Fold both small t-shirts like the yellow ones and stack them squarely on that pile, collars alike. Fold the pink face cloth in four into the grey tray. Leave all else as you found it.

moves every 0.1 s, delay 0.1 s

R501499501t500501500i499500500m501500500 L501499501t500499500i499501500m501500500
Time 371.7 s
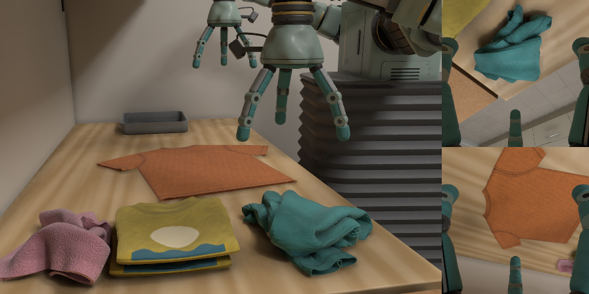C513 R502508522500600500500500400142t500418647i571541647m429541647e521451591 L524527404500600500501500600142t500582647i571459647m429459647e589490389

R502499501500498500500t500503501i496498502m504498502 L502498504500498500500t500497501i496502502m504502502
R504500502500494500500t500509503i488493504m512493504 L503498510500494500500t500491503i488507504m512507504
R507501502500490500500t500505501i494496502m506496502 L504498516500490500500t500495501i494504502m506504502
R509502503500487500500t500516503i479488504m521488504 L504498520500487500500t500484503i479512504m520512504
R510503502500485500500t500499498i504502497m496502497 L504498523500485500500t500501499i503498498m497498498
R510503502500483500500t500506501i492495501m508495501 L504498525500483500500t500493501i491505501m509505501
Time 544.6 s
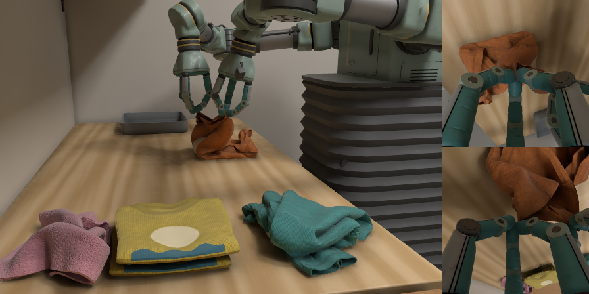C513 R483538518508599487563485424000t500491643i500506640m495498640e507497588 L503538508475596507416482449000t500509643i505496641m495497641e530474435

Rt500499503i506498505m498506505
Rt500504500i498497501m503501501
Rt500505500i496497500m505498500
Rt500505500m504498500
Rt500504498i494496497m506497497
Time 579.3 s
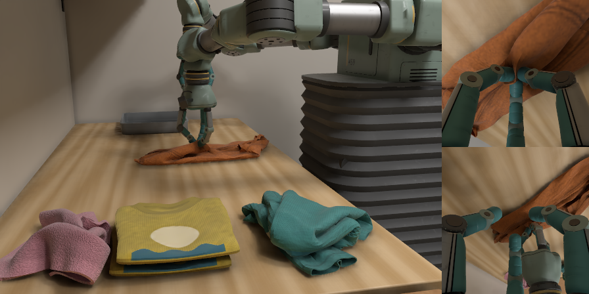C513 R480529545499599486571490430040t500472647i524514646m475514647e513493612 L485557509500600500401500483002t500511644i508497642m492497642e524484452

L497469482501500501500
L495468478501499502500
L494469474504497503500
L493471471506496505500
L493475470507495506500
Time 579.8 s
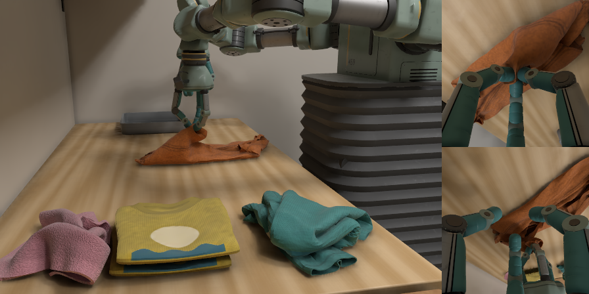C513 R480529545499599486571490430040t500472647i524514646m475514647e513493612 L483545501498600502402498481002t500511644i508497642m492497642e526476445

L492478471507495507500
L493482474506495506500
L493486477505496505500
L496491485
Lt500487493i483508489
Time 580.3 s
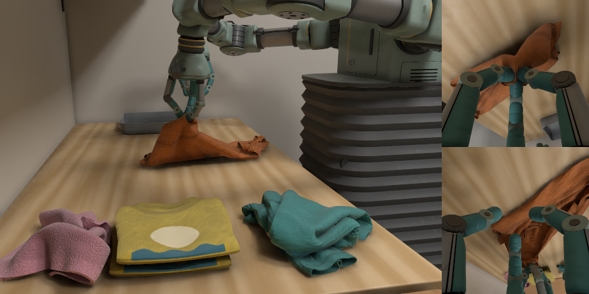C513 R480529545499599486571491430040t500472647i524514646m475514647e513493612 L478537490489599511404492474002t500511644i508497642m492497642e531473431

L501498498
hold
Li483509489m517508489
hold
Lt500486492
L501499500501500500500
R501499495500499500500 L501500496
R500500487500497501500 L500503490502500500500
R500501479501496501500 L500505483503500501500
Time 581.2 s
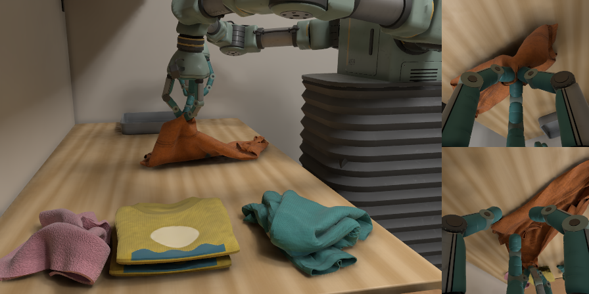C513 R480529545499599486571490430040t500472647i524514646m475514647e513493611 L478537489489599512404492474002t500511644i508497643m492497643e532474429

R500502474501494501500 L501508479503500501500
R500504469502493501500 L501510476504500501500
R499506466502492502500 L501512474504500501500
R500508464502492502500 L501514473505500501500
R500510462502492502500 L502516472
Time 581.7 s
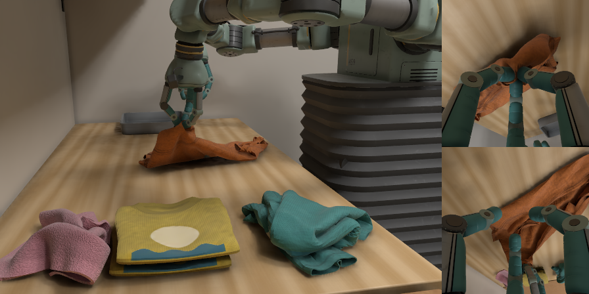C513 R480531534499599487577493436040t500472647i524514646m475514647e510494602 L478540480488598517404493474002t500510644i508497643m492497643e536478422

R501511463501492501500e494514462 L503518473504500501500
R502513464501493501500e496518462 L503519474
R502514468500494501500e498518467 L503519477503500500500
R502513471500495501500 L503517480
R501513476500495501500 L503515483502500500500
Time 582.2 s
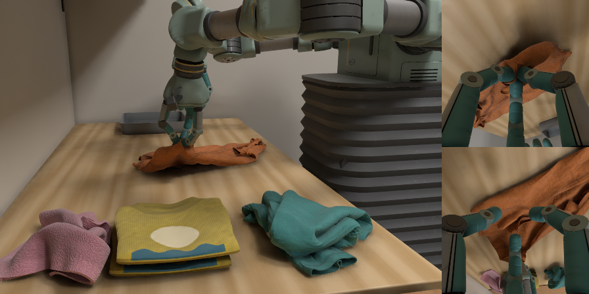C513 R479536519499599489583495445040t500472647i524514646m475514647e507498587 L478548469487597522404493474002t500510644i508497643m492497643e541484413

R502512479500496501500 L504514486502500501500
R502509486499497501500 L503510490
R502504492
hold
R501498501500500500500
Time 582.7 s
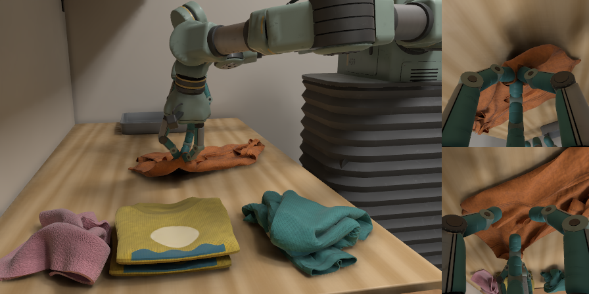C513 R479541510499599489586496450040t500472647i524514646m475514647e507502579 L479554463487596525404494473002t500510644i508497643m492497643e544488409

hold
hold
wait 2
L501498502
R501499502 L500498503
hold
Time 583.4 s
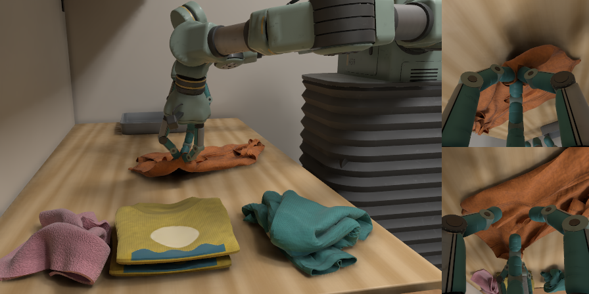C513 R479541510499599489586496450040t500472647i524514646m475514647e507502579 L479554463487596524404493473002t500510644i508497643m492497643e544488409

hold
hold
hold
R501499499
R501499497
R501500495500499500500
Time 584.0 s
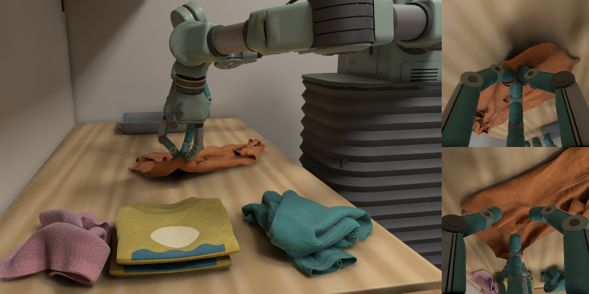C513 R479542510499599489586496450040t500472647i524514646m475514647e507502579 L478554464487596524404493473002t500510644i508497643m492497643e544488409

R502500494
R502500493
R501500494
R501501494500499500500
R501501494
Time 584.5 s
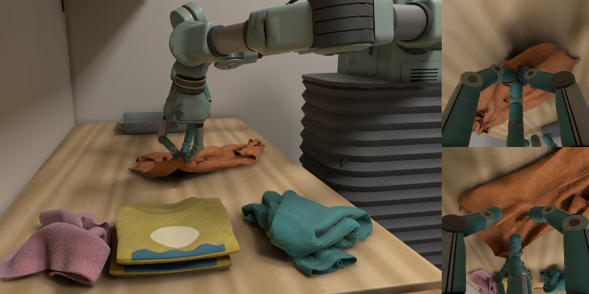C513 R479542508499599489587496450040t500472647i524514646m475514647e507503576 L478554464487596524404493473002t500510644i508497643m492497643e544488409

R502501494
R501501494
R501501494500499500500
R501502494
R502502494
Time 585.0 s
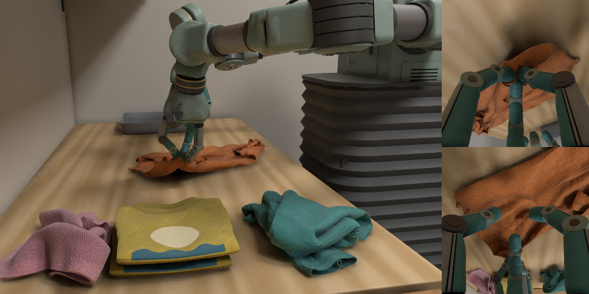C513 R479543505499599490587496452040t500472647i524514646m475514647e507503573 L478554464487596524404493473002t500510644i508497643m492497643e544488409

R502502494
R501501494500499500500
R501501494
R501501494
R502502495
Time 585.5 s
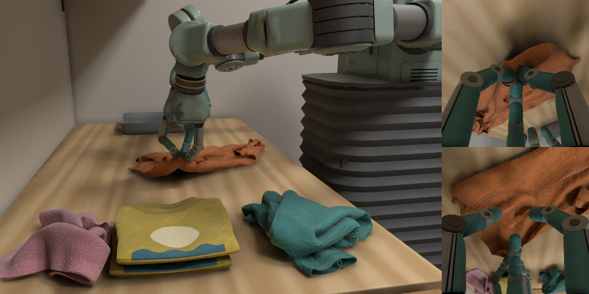C513 R479544502500599490588495453040t500472647i524514646m475514647e507504570 L478554464487596524404493473002t500510644i508497643m492497643e544488409

R501502495499499500500
R501503496
R501503495
R501503495500499500500
R501503495
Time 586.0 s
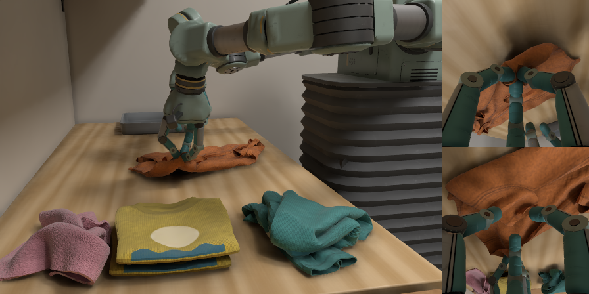C513 R479546499500599489588495454040t500472647i524514646m475514647e508505568 L478554464487596524404493473002t500510644i508497643m492497643e544488409

R502503495500499500500
R502503495
R502503495500499499500
R501503495
R501503496
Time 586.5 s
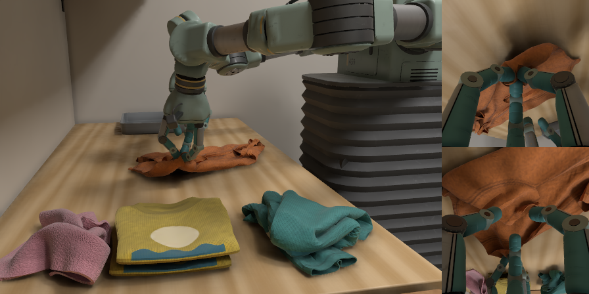C513 R479548497501599489589495455040t500472647i524514646m475514647e508506565 L478554464487596524404493473002t500510644i508497643m492497643e544488409

R501503496500499500500
R501504497
R501504497500499500500
R502505498500499500500
R502505497
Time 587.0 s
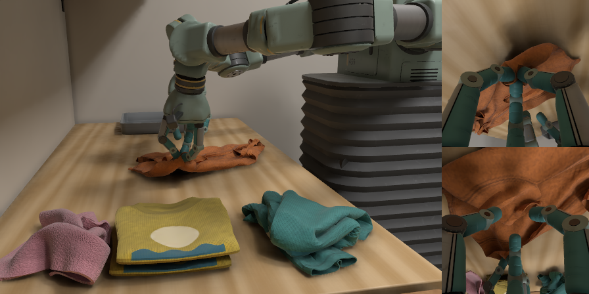C513 R479550495501599490590494456040t500472647i524514646m475514647e509507563 L478554464487596524404493473002t500510644i508497643m492497643e544488409

R502505497500499500500
R501504497
R501504498500499500500e504510492
R501505498e503508492
R502506498
